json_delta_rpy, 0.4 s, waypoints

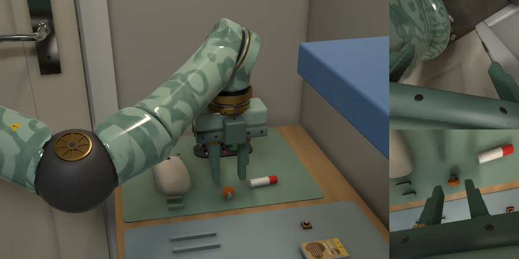R 367 -654 833, 0 0 -100, 46 -89 0, 32. L 18 252 527, 7 0 -100, 32 95 2, 110. Camera -280 -809 1256, 84 28 -46, 30 -95 -2

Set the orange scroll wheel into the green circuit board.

{"right": {"position": {"x": -1.5, "y": -0.1, "z": -26.7}, "rotation": {"roll": 0.5, "pitch": 0.2, "yaw": 0.0}}, "left": {"position": {"x": -0.1, "y": 0.1, "z": 0.2}}}
